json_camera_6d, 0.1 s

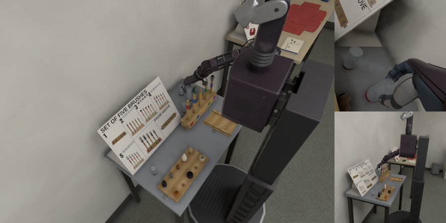R 131 -123 1364, 7 63 77, -99 -6 14, 29, tips 12 18 104, 20 59 105, 5 58 105, -8 34 56, -18 33 50. Base. Camera 1058, -7 -63 -77
{"arm": {"position": [0.131, -0.123, 1.364], "rotation": [-0.137, 0.774, -0.618, -0.988, -0.065, 0.139], "gripper": 0.029, "thumb": [0.012, 0.018, 0.104], "index": [0.020, 0.059, 0.105], "middle": [0.005, 0.058, 0.105], "ring": [-0.008, 0.034, 0.056], "little": [-0.018, 0.033, 0.050]}, "base": [0.000, 0.000, 0.000]}

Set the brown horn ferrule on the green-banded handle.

{"arm": {"position": [0.131, -0.123, 1.364], "rotation": [-0.137, 0.774, -0.618, -0.988, -0.065, 0.139], "gripper": 0.012, "thumb": [0.013, 0.033, 0.101], "index": [0.019, 0.053, 0.104], "middle": [0.005, 0.053, 0.103], "ring": [-0.008, 0.034, 0.053], "little": [-0.018, 0.033, 0.048]}, "base": [0.000, 0.000, 0.000]}
